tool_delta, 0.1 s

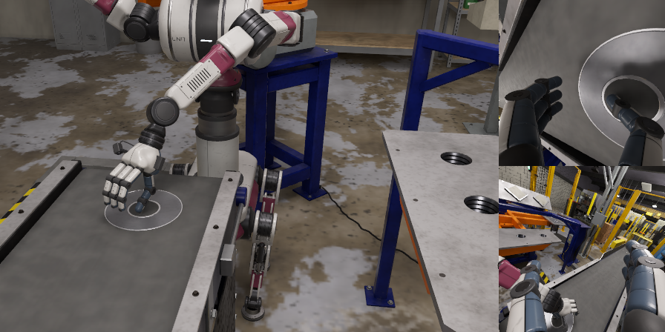R -281 161 1199, 55 8 -83, -73 -43 -52, 126, tips 0 -75 145, 23 74 147, 0 74 147, -23 74 147. L -278 635 1018, -33 80 -51, 43 61 67, 69, tips 0 48 142, 23 -38 146, 0 -39 146, -23 -38 146. Camera 1518, 1 46 89, 100 -2 0

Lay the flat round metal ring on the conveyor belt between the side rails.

R500500500 L500504499495500500512t500509501i500497500m500497500r500497500
